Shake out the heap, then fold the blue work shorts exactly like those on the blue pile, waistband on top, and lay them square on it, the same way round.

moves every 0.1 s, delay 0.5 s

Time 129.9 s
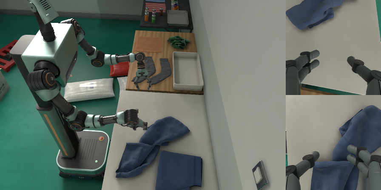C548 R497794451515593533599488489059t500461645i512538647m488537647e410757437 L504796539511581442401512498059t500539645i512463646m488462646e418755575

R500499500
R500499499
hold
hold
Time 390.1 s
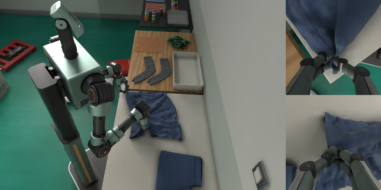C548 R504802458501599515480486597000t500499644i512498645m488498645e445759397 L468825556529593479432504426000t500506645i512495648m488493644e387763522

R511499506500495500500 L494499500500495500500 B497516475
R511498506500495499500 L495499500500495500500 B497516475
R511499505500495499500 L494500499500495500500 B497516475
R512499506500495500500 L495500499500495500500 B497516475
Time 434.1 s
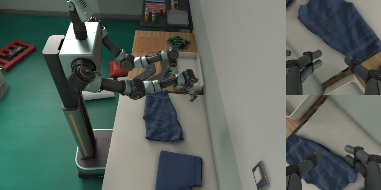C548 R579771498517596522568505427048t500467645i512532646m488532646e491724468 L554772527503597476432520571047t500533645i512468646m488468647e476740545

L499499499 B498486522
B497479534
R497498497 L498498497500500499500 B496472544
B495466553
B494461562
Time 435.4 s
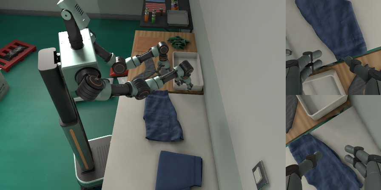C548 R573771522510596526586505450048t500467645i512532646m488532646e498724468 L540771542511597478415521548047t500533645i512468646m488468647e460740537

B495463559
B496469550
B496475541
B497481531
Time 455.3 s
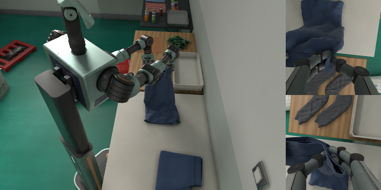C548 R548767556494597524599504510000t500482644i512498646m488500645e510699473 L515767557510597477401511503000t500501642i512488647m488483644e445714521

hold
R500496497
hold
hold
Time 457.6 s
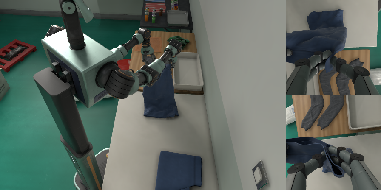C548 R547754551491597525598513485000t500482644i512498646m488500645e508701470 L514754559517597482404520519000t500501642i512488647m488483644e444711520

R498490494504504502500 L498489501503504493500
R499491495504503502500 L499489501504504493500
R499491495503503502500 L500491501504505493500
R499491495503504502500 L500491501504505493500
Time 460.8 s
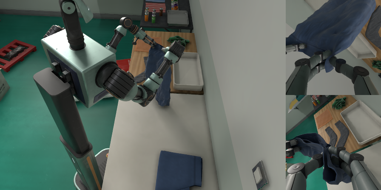C548 R544718542493569572584542467000t500482644i512498646m488500645e501721452 L519715565574567498460547579000t500500641i512488647m488484644e431722518

L499496499501500499500
hold
hold
L499498499
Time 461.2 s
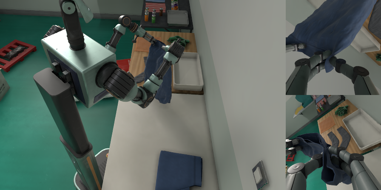C548 R544712541496563578586542470000t500482644i512498646m488500645e501722450 L519709565578563500465544583000t500500641i512488647m488484644e431721518

R499498499
hold
hold
hold
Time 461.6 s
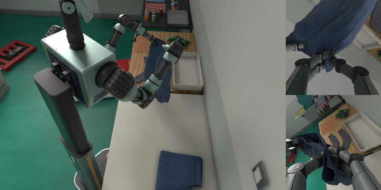C548 R544710541496561579586542471000t500482644i512498646m488500645e501722450 L520707565579561501467542584000t500500641i512488647m488484644e432721518

hold
hold
hold
hold
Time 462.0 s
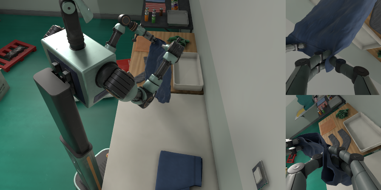C548 R544710541496561579586542471000t500482644i512498646m488500645e501722450 L520707565579561501467542584000t500500641i512488647m488484644e432721518

hold
hold
hold
hold
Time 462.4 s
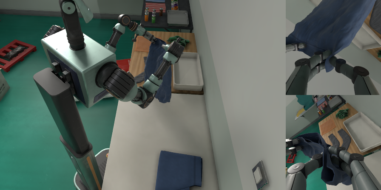C548 R544710541496561579586542471000t500482644i512498646m488500645e501722450 L520707565579561501467542584000t500500641i512488647m488484644e432721518

hold
hold
hold
hold
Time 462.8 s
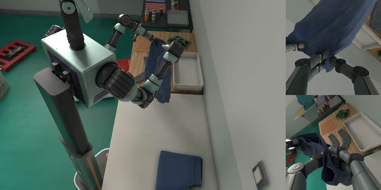C548 R544710541496561579586542471000t500482644i512498646m488500645e501722450 L520707565579561501467542584000t500500641i512488647m488484644e432721518

hold
hold
hold
hold
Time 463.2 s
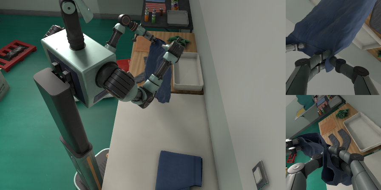C548 R544710541496561579586542471000t500482644i512498646m488500645e501722450 L520707565579561501467542584000t500500641i512488647m488484644e432721518

hold
hold
hold
hold
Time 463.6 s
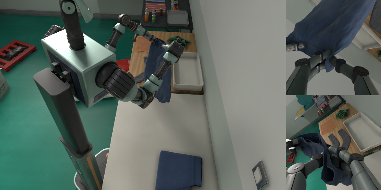C548 R544710541496561579586542471000t500482644i512498646m488500645e501722450 L520707565579561501467542584000t500500641i512488647m488484644e432721518

B499501494
B496501483
B492502468
B488502455
B485503443
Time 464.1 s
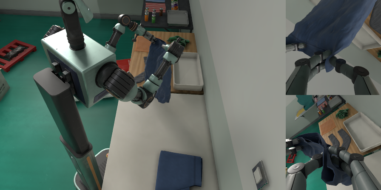C548 R544710541496561579586542471000t500482644i512498646m488500645e501722450 L520707565579561501467542584000t500500641i512488647m488484644e432721518

B483504434
B482505430
B481505427
B481505427
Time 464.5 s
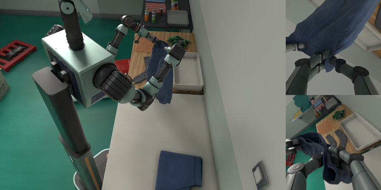C548 R548710533502561579584542466000t500482644i512498646m488500645e500722445 L526707558579561495472543586000t500500641i512488647m488484644e434721517

B482505428
B483504433
B486503444
B488503454
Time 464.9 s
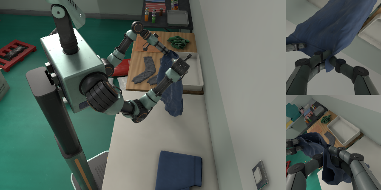C548 R558710501517561577575542450000t500482644i512498646m488500645e493722427 L541707530576561480490542590000t500500641i512488647m488484644e443721509

B491502466
Lm500515494 B495501482
hold
hold
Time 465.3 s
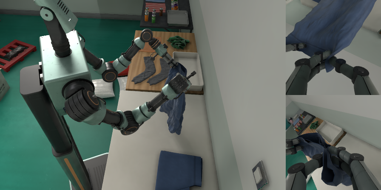C548 R561710468533561572564542436000t500482644i512498646m488500645e483722408 L550707500571561465508542590000t500500641i512488647m488484644e450721500

Li500528486
hold
hold
Lt500479486m500516494
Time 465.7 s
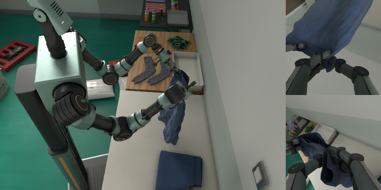C548 R560710454539561569558542430000t500483644i512498646m488500645e476722400 L552707487567561459516542589000t500500641i512488647m488484644e453721494

hold
hold
hold
hold
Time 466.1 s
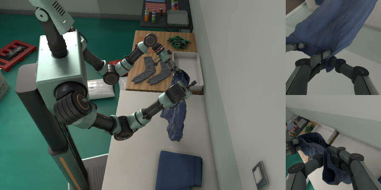C548 R561710455538561569558542430000t500483644i512498646m488500645e476722400 L552707488567561459516542589000t500500641i512489648m488484644e453721495

hold
hold
hold
hold
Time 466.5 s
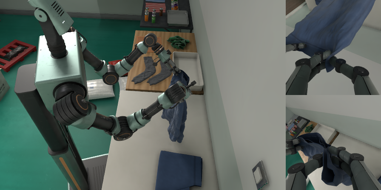C548 R560710455539561569558542430000t500483644i512498646m488500645e476722400 L552707488567561459516542589000t500500641i512489648m488485644e453721494

Li500528485
hold
hold
hold
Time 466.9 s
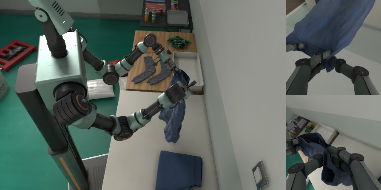C548 R560710455539561569558542430000t500483644i512498646m488500645e476722400 L552707488567561459516542589000t500500642i512489648m488485644e453721495

hold
hold
hold
hold
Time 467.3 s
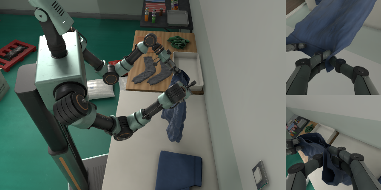C548 R560710455539561569558542430000t500483644i512498646m488500645e476722400 L552707488567561459516542589000t500500641i512489648m488485644e453721494

hold
hold
hold
hold
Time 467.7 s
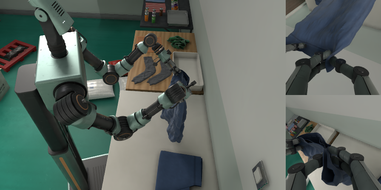C548 R560710455539561569558542430000t500483644i512498646m488500645e476722400 L552707488567561459516542589000t500500642i512489648m488485644e453721495

hold
hold
hold
hold
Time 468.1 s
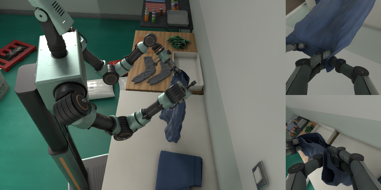C548 R560710455539561569558542430000t500483644i512498646m488500645e476722400 L552707488567561459516542589000t500500642i512489648m488485644e453721495

hold
hold
hold
hold
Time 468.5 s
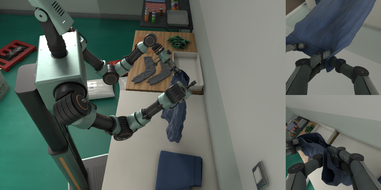C548 R560710455539561569558542430000t500483644i512498646m488500645e476722400 L552707488567561459516542589000t500500642i512489648m488485644e453721495

hold
hold
hold
hold
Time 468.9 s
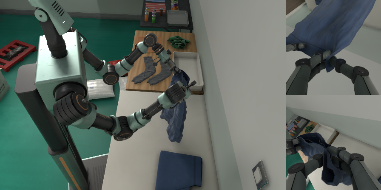C548 R560710455539561569558542430000t500483644i512498646m488500645e476722400 L552707488567561459516542589000t500500641i512489648m488485644e453721495

hold
hold
hold
hold
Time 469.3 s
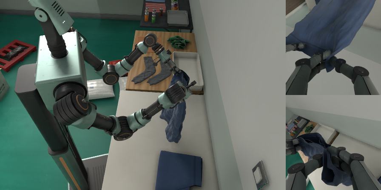C548 R560710455539561569558542430000t500483644i512498646m488500645e476722400 L552707488567561459516542589000t500500642i512489648m488485644e453721495

hold
hold
hold
hold
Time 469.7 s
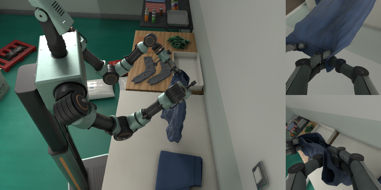C548 R560710455539561569558542430000t500483644i512498646m488500645e476722400 L552707488567561459516542589000t500500642i512489648m488485644e453721495

hold
hold
hold
hold
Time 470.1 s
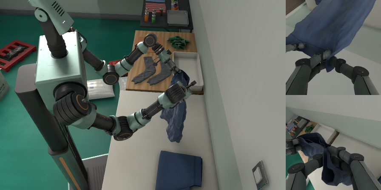C548 R560710455539561569558542430000t500483644i512498646m488500645e476722400 L552707488567561459516542589000t500500641i512489648m488485644e453721495

B500500498
B498498489
B494496474
B490493458
